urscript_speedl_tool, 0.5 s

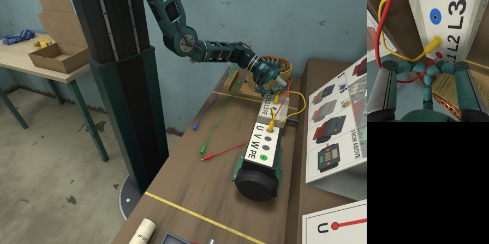R 376 476 735, 70 71 -1, -34 35 87, 6, tips 0 -14 137, 5 3 132, -12 7 137. Base. Camera 1355, -3 65 76, 100 5 0

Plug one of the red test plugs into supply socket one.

speedl(in_tool([0.009, 0.000, 0.001, 0.00, -0.02, 0.06]), a=5)
rq_move(255)
set_thumb([0.000, 0.002, 0.000])
set_index([0.000, 0.000, 0.000])
set_middle([0.002, 0.000, -0.001])
set_base([0.000, 0.000, 0.000])
